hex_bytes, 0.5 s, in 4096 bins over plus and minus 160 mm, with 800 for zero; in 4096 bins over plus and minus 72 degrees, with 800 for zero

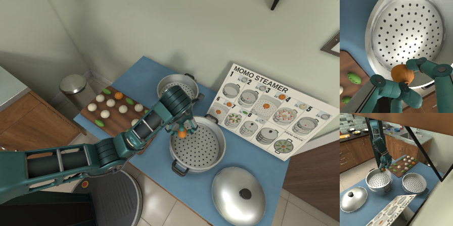R 55 566 248, 15 97 -18, 0 -18 -98, 41, tips 0 29 106, 24 14 151, -25 15 152. Base. Camera 739, 1 87 49, 100 -1 0

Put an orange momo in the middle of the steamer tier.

A63861B4779471C7D9D35800800800800800800800800800800800800
